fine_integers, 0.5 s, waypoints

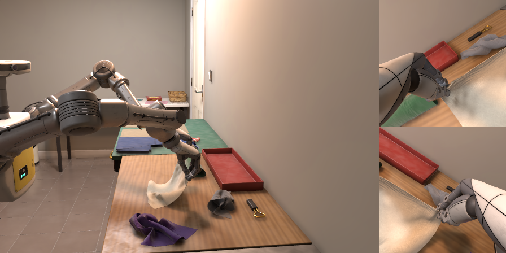R 733 -98 126, -1 14 -99, 100 8 0, 0, tips 19 52 133, 27 59 137, 5 47 133, -11 51 131. L 732 118 122, -1 -14 -99, -100 6 0, 0, tips 17 -44 135, 25 -53 135, 9 -53 135, -11 -52 132. Base. Camera 601 -1314 571, 11 97 -21, 99 -11 1
73267,-9788,12607,-20625,-22291,-1396,0,1894,5226,13272,2700,5907,13715,511,4733,13345,-1143,5113,13147,73153,11784,12239,20781,-22111,1426,0,1729,-4361,13528,2512,-5305,13535,867,-5287,13549,-1136,-5170,13156,0,0,0

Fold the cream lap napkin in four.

74252,-9863,15438,-20671,-22244,-1452,0,2187,7694,11894,1970,3438,12658,545,4247,13061,-1142,5131,13155,74231,11741,15045,20793,-22122,1408,9,2210,-7858,11849,1981,-3395,12667,589,-4264,13027,-1137,-5164,13157,6,-53,-3
